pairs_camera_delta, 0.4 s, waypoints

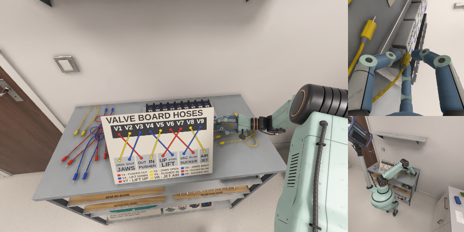R 238 37 793, -90 0 44, -8 -98 -16, 22, tips 0 -19 147, 17 10 147, -16 10 147. Base. Camera 1524, 0 -68 -74

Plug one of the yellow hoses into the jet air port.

position x=+0 y=+3 z=+0 rotation rx=+1.8 ry=-3.6 rz=-0.1 grip=+1 thumb thumb_x=+0 thumb_y=+0 thumb_z=+0 index index_x=+0 index_y=+0 index_z=+0 middle middle_x=-1 middle_y=-1 middle_z=+0 | base forward=+0 left=+0 turn_left=+0.0
